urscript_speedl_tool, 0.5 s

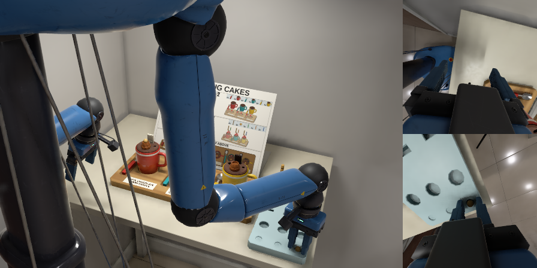R 282 802 781, 0 100 -1, 80 0 -60, 27. L -357 741 1029, -26 96 10, 34 0 94, 94. Base. Camera 843, 1 51 86, 100 -3 0

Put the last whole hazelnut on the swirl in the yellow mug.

speedl(in_tool([0.000, 0.000, 0.004, 0.00, 0.01, 0.02]), a=5) # right
rq_move(227) # right
speedl(in_tool([0.000, 0.000, 0.000, 0.00, 0.00, 0.00]), a=5) # left
rq_move(1) # left
set_base([0.000, 0.000, 0.000])
